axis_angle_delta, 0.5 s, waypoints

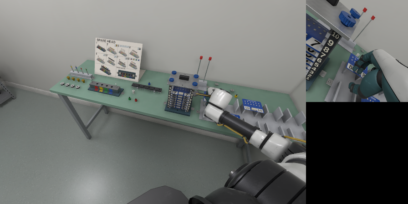R 421 -593 140, 17 -18 -97, 68 -69 25, 28, tips 15 25 124, 23 68 125, 6 68 125, -10 40 66, -22 39 59. Base. Head -28 45. Camera 65 -45 713, 62 -33 -71, -47 -88 0

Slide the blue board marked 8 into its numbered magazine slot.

position: 2.4 -9.1 -2.5; rotation: 0.71 0.70 0.03 10.4; gripper: 2.8; thumb: 0.0 0.0 0.0; index: 0.0 0.0 0.0; middle: 0.0 0.0 0.0; ring: 0.0 0.0 0.0; little: 0.0 0.0 0.0
base: 0.0 0.0 0.0
